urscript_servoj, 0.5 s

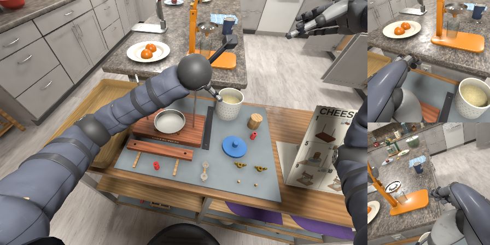R joints 55 33 1 112 47 -99 73, 587 -272 440, 44 69 -58, 84 -54 0, 96, tips 15 -12 123, 21 106 124, 4 106 125, -13 107 122, -28 104 102. L joints 63 8 -58 106 19 -102 106, 568 -59 260, 29 -48 -83, -86 -51 -2, 96, tips 15 36 107, 21 -129 108, 4 -129 109, -13 -130 105, -31 -125 84. Torso joints 693. Base. Head 2 51. Camera 127 3 599, 63 2 -77, 4 -100 0
servoj([0.9567, 0.5800, 0.0177, 1.9514, 0.8207, -1.7252, 1.2823]) # right
rq_move(0) # right
set_thumb([0.015, -0.012, 0.123]) # right
set_index([0.021, 0.106, 0.124]) # right
set_middle([0.004, 0.106, 0.125]) # right
set_ring([-0.013, 0.107, 0.122]) # right
set_little([-0.028, 0.104, 0.102]) # right
servoj([1.1057, 0.1456, -1.0136, 1.8552, 0.3356, -1.7877, 1.8547]) # left
rq_move(0) # left
set_thumb([0.015, 0.036, 0.107]) # left
set_index([0.021, -0.129, 0.108]) # left
set_middle([0.004, -0.129, 0.109]) # left
set_ring([-0.013, -0.130, 0.105]) # left
set_little([-0.031, -0.125, 0.084]) # left
set_torso([0.693])
set_base([0.000, 0.000, 0.0000])
set_head([0.0377, 0.8839])

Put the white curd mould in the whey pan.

servoj([0.9591, 0.5797, 0.0167, 1.9508, 0.8213, -1.7266, 1.2829]) # right
servoj([1.1656, -0.0129, -1.0882, 1.4771, 0.2821, -1.4862, 1.9195]) # left
set_thumb([0.015, 0.035, 0.107]) # left
set_middle([0.004, -0.130, 0.109]) # left
set_base([0.000, 0.000, -0.0003])
set_head([0.0393, 0.8832])
